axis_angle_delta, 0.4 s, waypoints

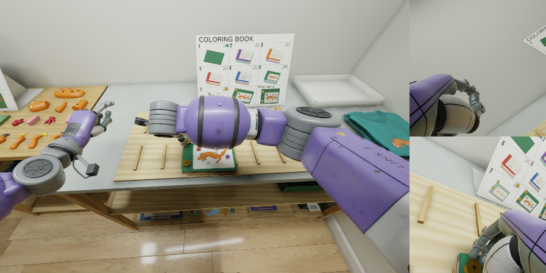R 521 36 43, 0 0 -100, 90 -43 0, 20, tips 15 28 125, 24 64 125, 6 62 124, -10 43 56. L 553 294 114, 75 -8 -66, -66 7 -75, 0, tips 33 -78 95, 29 -110 121, 5 -40 64, -10 -38 59. Base. Head -3 49. Camera 179 -4 458, 65 -4 -76, -6 -100 0

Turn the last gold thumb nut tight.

right position: 0.0 0.0 -0.1; rotation: -0.01 0.00 1.00 47.7; gripper: 2.3; thumb: 0.0 -0.1 -0.1; index: 0.0 0.2 0.0; middle: 0.0 0.2 0.0; ring: 0.0 0.0 0.0
left position: 0.0 0.0 0.0; thumb: 0.0 0.0 0.0; index: 0.0 0.0 0.0; middle: 0.0 0.1 0.0; ring: 0.0 0.0 0.0
head: -0.1 0.0
